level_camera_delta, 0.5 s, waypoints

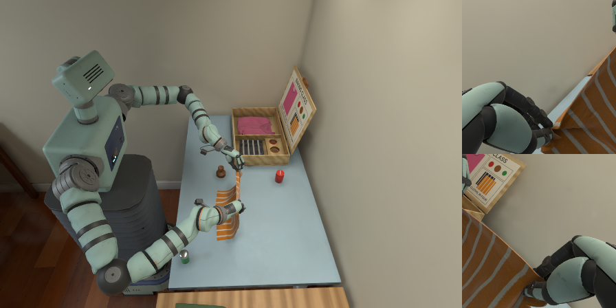R 46 862 578, 28 88 38, 85 -42 32, 0, tips 13 35 105, 19 42 105, 4 39 106. L 45 862 790, 30 88 -38, -85 42 30, 0, tips 13 -36 103, 19 -47 105, 3 -46 104. Base. Camera 1042, 1 70 72, 100 -2 0

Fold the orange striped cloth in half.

R527526500500500500500t502519492i498488494m500494496 L527526500500500500500t502488495i499509497m500502499
